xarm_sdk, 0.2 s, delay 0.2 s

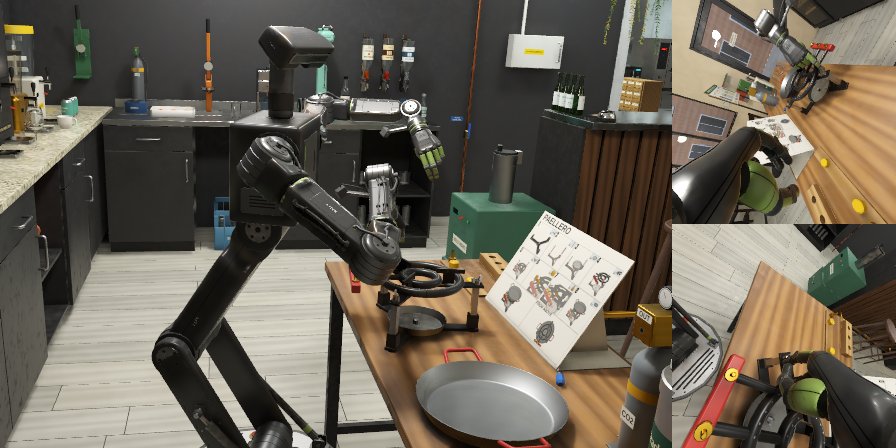R 301 10 171, 14 -30 -94, 9 95 -29, 0, tips 33 78 94, 27 108 122, 5 40 64, -10 38 58, -22 38 54. L 404 429 311, 42 -3 -91, -14 99 -10, 26, tips 16 -26 125, 24 -67 125, 6 -67 125, -10 -40 66, -21 -39 60. Base. Camera 409 -1615 734, -14 95 -28, 99 16 5
right.set_servo_cartesian([300.8, 10.2, 171.0, -162.8, 9.0, 177.5])
right.set_gripper_position(0)
right.move_thumb(32.7, 78.2, 94.3)
right.move_index(27.2, 108.4, 121.9)
right.move_middle(5.5, 40.2, 64.0)
right.move_ring(-9.9, 37.6, 58.4)
right.move_little(-21.7, 37.7, 54.3)
left.set_servo_cartesian([404.3, 428.9, 310.9, -173.7, 24.4, -169.3])
left.set_gripper_position(234)
left.move_thumb(15.5, -26.0, 124.6)
left.move_index(23.7, -67.3, 125.4)
left.move_middle(6.3, -67.5, 125.0)
left.move_ring(-9.9, -39.9, 65.8)
left.move_little(-21.1, -38.7, 59.9)
base.move(0.0, 0.0, 0.0)

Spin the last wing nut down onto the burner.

right.set_servo_cartesian([296.6, 33.5, 170.8, -162.7, 8.9, 177.8])
right.move_thumb(32.6, 78.3, 94.2)
right.move_index(29.3, 110.2, 121.2)
right.move_middle(5.5, 39.9, 64.7)
right.move_ring(-9.9, 37.6, 58.2)
right.move_little(-21.8, 37.1, 55.1)
left.set_servo_cartesian([403.7, 429.0, 311.1, -173.7, 24.4, -169.3])
left.set_gripper_position(232)
left.move_thumb(15.2, -25.5, 124.2)
left.move_index(23.7, -67.7, 125.5)
left.move_middle(6.3, -68.0, 125.7)
left.move_ring(-10.0, -40.7, 65.1)
left.move_little(-20.8, -38.6, 60.0)
